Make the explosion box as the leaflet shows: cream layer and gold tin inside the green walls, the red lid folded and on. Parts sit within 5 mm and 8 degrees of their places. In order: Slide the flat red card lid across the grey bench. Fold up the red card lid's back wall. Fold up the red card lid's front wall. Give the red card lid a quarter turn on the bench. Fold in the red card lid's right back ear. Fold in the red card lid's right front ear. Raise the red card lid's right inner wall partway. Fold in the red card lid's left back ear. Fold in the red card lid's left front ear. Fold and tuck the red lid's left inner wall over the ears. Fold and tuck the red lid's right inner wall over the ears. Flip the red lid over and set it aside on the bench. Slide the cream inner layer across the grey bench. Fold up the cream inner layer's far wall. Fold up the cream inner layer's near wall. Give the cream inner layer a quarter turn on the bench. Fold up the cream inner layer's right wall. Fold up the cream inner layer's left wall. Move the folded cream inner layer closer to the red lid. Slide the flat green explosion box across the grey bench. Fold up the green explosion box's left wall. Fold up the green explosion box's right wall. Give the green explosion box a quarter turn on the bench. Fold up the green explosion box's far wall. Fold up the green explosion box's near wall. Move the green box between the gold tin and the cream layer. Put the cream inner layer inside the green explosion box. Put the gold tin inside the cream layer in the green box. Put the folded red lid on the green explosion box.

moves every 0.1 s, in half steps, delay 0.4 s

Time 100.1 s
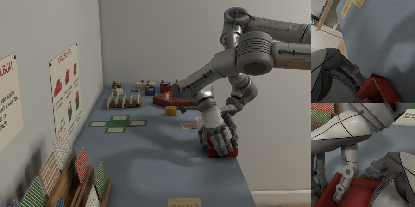C515 R551641634500583444400500501090t510497633i526602636m507604635r489605631e581545729 L551642619539592501498499600012t516464633i523437634m506436635r489436631e570554580

Rt497509501i499493501 Lt502468487i499518493m499509496
Rt498509501 Lt501485495i500508497m500504498r500502499
Rt498509501 Lt500501500i499500500m501500500r501500500
Rt498509501i500494501 Li499499500m500499500r501499500
Rt498510501
Rt498510501 L502500502492500500500t500500499i500499500m499499500r500499500
Rt498509501i499493501 L502502508482500500500r500499500
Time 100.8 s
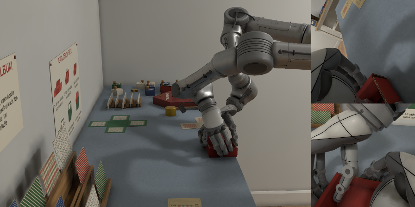C515 R551641634500583444400500501090t510497634i525602636m507604635r489605631e581545729 L551642619539592502498499600014t516466634i523435635m507435635r489435631e570553580

Rt498509501 L502502510482500502500
Rt498509501 Lt500500501i501500500r500501499
R502498498t498510501i500494501 L504500499498500500500t501489498i501507498m500505498r500504499
Rt498510501 L503500495t502475492i499515495m500509497r500506498
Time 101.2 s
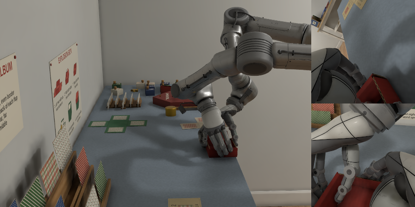C515 R551641634500583444400500501090t510497634i526602636m507604635r489605631e581545729 L551643619540592496498505600017t516467633i523434635m507433635r489433632e570555584

Rt497510501 L503498493508500500500t504463483i498521491m499513495r500507498
Rt497510501i499493501 L502496489520500500500t504465483r500507498
Rt497510501 L501496485531500500500t504465483i498521491m499512495
Rt497509501i499494501 L501496485535500501500t504465483
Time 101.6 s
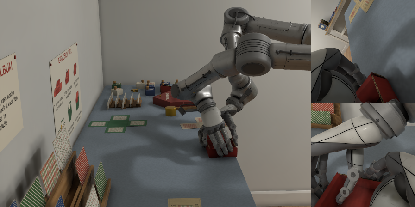C515 R551641634500583444400500501090t510497634i526602636m507604635r489605631e581545729 L551643619539592492498509600015t516465633i524435635m507434635r489433632e570555587

Rt497509500 L502496489527498501500t504465484r500505498
Rt497509500 Lt504465483i495519492r500504499
Rt497509500 L502498502492500500500t504464483
Rt497509501i500493501 L501500506471502500500t504464483r500502500
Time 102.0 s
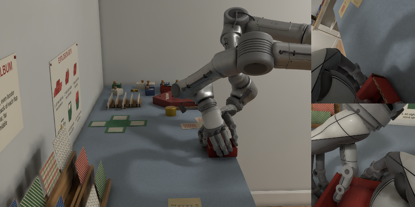C515 R551640634499583444400500501090t510497634i525603636m507604635r489605631e581545729 L551642618539591512498488599011t516464633i527437634m506437634r489437630e570553574

Rt497509501 L501500506471500500500t504464482r500503499
Rt497509501 Lt504464483r500504499
Rt497509501i499494500 L502502498496500501500t504465483i496520491r500506498
Rt497509501 Lt504466484
